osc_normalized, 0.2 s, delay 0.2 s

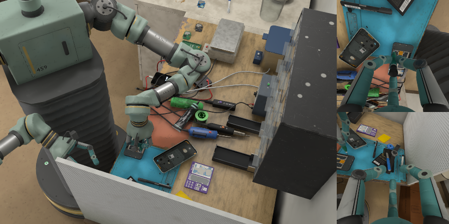R 411 -30 141, 71 50 -50, 49 -86 -15, 36, tips 0 -26 146, 23 13 147, -22 12 146. L 380 177 95, 0 0 -100, -12 -99 0, 7, tips 0 14 146, 10 -5 147, -8 -3 146. Base. Camera 1015 -79 1259, -50 29 -82, 48 87 1

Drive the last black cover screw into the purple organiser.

[0.000, 0.000, 0.000, 0.000, 0.000, 0.000, 0.50, 0.000, 0.000, 0.000, 0.000, 0.000, 0.000, 0.000, 0.000, 0.000, -0.003, 0.002, -0.015, 0.001, -0.012, 0.166, 0.75, 0.000, 0.000, 0.000, 0.000, 0.000, 0.000, 0.000, 0.000, 0.000, 0.000, 0.000, 0.000]
